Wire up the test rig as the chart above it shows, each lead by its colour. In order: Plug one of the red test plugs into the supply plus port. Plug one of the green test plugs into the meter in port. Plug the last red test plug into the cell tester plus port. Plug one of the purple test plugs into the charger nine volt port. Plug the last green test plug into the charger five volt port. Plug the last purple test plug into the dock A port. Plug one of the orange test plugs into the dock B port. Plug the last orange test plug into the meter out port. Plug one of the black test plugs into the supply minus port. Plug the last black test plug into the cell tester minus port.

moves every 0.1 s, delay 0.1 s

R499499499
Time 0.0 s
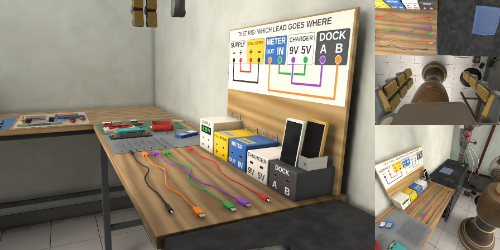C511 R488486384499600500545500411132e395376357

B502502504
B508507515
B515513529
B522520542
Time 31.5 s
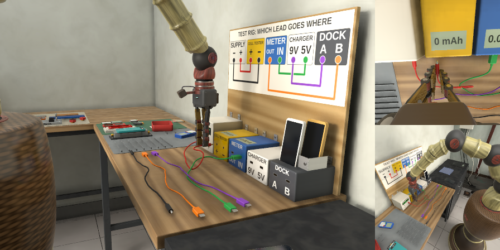C511 R513568509500600499538499408009e451427461

R499498500
R499499500
hold
hold
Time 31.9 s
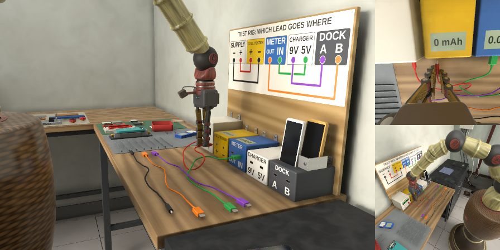C511 R513568509500600500538500408009e451427461

hold
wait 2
R501498501
R504498502
R505498502
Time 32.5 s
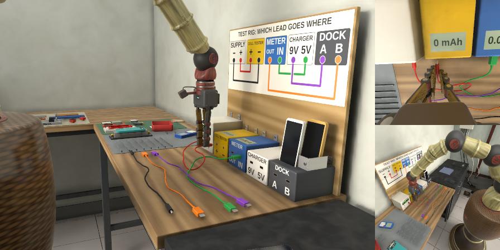C511 R514568509500600500538500408009e452427461

R505498502
R505497502500500499500
R505496502
R506496502501500498500
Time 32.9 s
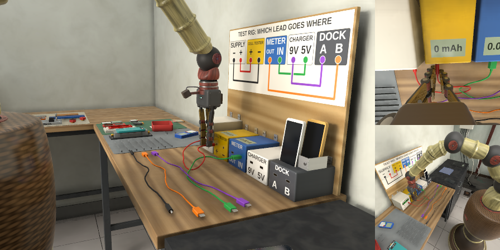C511 R516568510500600500538500408009e453429461

R508496503
R508495504
R510495504501500497500
R509495504
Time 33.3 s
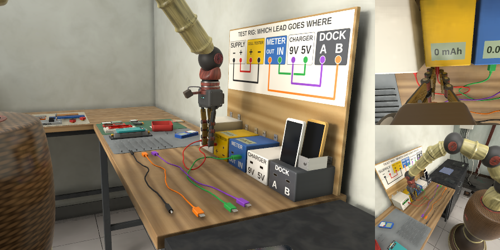C511 R518568511500600500539500408009e454430462

hold
R504496502501500498500
R501497501501500499500
R499498500501500500500
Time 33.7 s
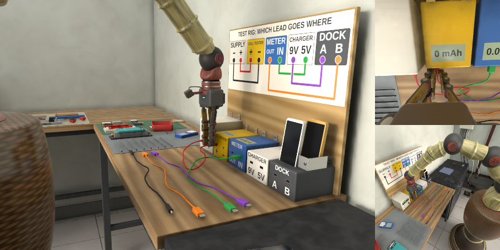C511 R518568511500600499539499408009e454431462

R497499499
R496499499500501500500
hold
hold
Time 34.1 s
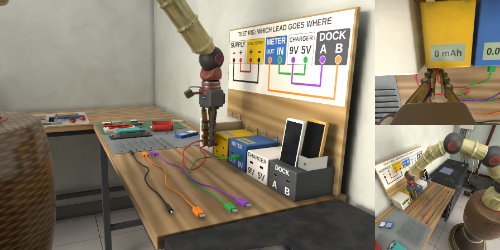C511 R518568511500600500538500408009e454430462

R499498499
R500498500500499500525
R501498500
hold
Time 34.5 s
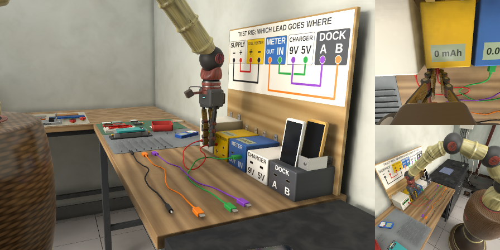C511 R518568511500600500539500408009e454430462

hold
hold
hold
hold
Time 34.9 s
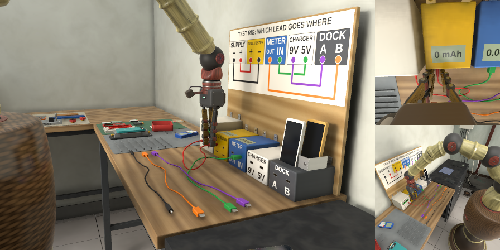C511 R519568511500600500539500408021e454431462

hold
hold
hold
R495488498
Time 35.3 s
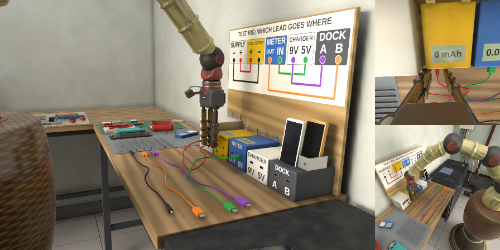C511 R519568511500600500539500408035e454431462

R488479497500499500500
R476476498500492500500
R465482499500483500500
R465489502500473500500
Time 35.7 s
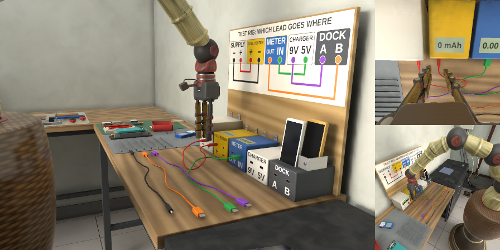C511 R512561510500600500547500411035e450424460

R470495503499466500500
R473498504499464500500
R473497504500463500500
R472497503500463501500
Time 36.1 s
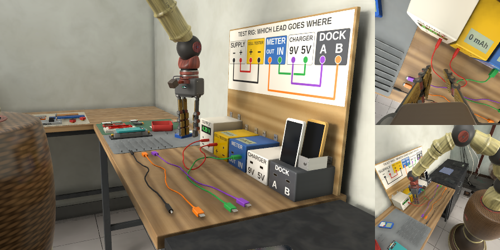C511 R499559511501600500583499445035e442417460

R472498503500463501500
R473499504500463500500
R472500504500463500500
R472500503499464500500
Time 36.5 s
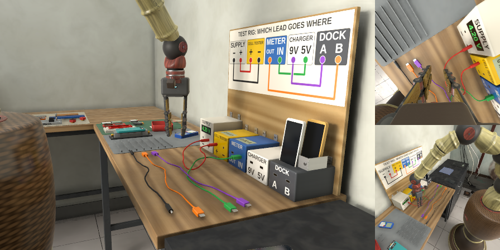C511 R487559513500600500600500498035e436414461

R474501503500466500500
R474502503500471500500
R474503503500478500500
R479503502500488500500
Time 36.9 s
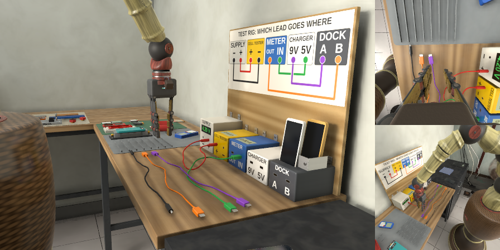C511 R476560514501600500590499544035e430411462

R486501501500496501500
R493499501
R497499500
hold
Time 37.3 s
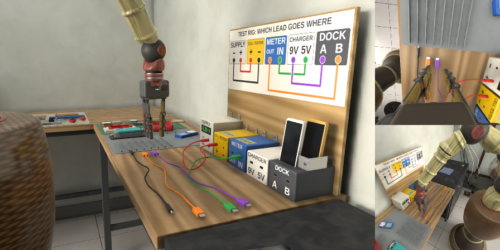C511 R470561515500600500586500550035e427411463

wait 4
R500499498
hold
hold
R500498499
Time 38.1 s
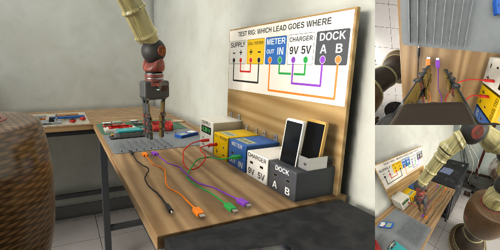C511 R470562515500600500587500550035e428411463

hold
R500500499500500500488
R501507499
R501515498500499500500
R501522498
R500526498
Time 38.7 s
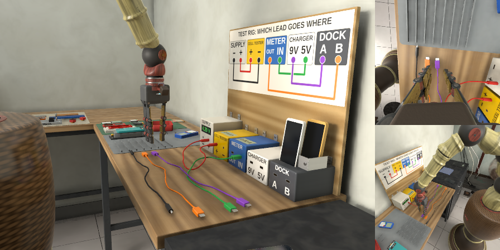C511 R471566515500600500586501551035e429413465

R500524499
R500520499
R500512499
R499505499
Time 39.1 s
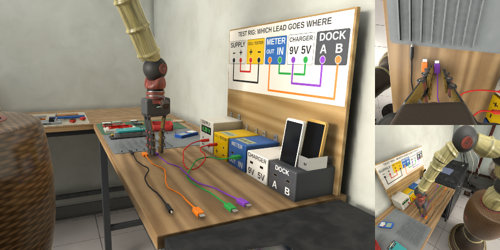C511 R471577515499600499586501551023e432420469

hold
R499499499
R500499499500500499477
hold
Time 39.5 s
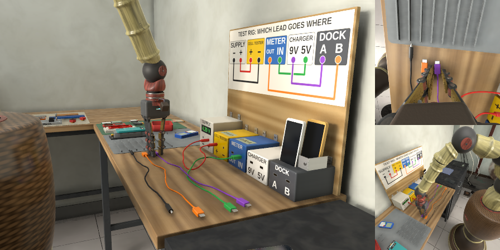C511 R471578515500600500586500551023e433421469

hold
hold
hold
hold
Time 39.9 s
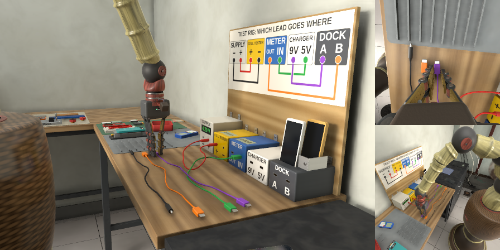C511 R471578515501600500586500551017e433421469

hold
hold
hold
hold
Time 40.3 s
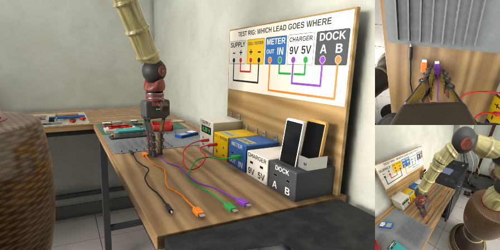C511 R471578515501600500586500551016e433421469

hold
hold
R500486499
R501474497501501500500
R508464489501508500500
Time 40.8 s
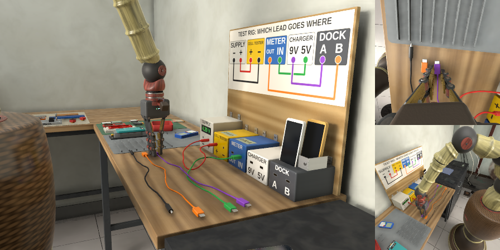C511 R471576515501600500586500551016e432420468

R517464478500516501500
R528474470500524501500
R533489463499531501500
R536498460499534500500
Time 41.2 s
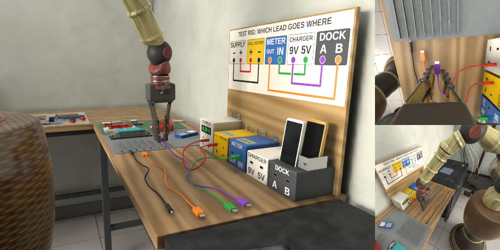C511 R478563507500600501595499531016e432411459

R536499460499534500500
R535498460500534500500
R534498460500534499500
R534498459499534499500
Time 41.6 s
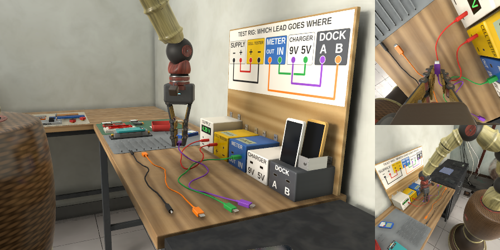C511 R494563490499600501598501480016e441412450

R534498460499534499500
R535499461500534500500
R534499461500533500500
R536499462499532499500
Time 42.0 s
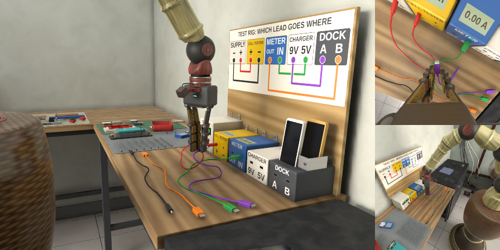C511 R510563473499600501575501434016e449414441

R536501465499529499500
R535505476499520499500
R533509487500511499500
R524510497
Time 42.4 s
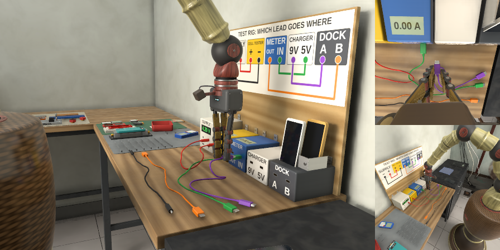C511 R526564459499600500542501409016e458419434

R514507503
R505502503
R500499501
R499498500
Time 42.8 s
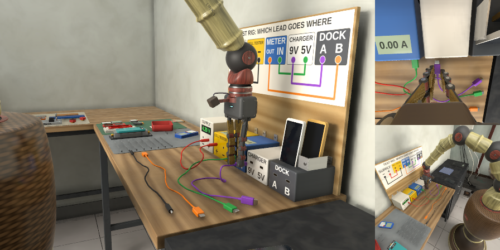C511 R534568459500600500539500408016e463425434

R499498500500500500500
hold
hold
hold
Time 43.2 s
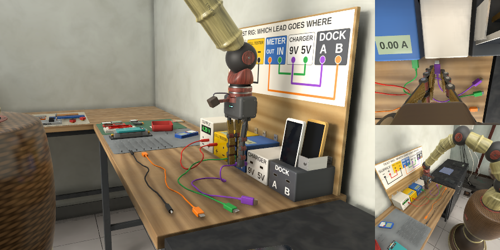C511 R534568459500600500539500408016e463425434

hold
R498498500
R498498500
R498498500
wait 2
R501498501
R503498502
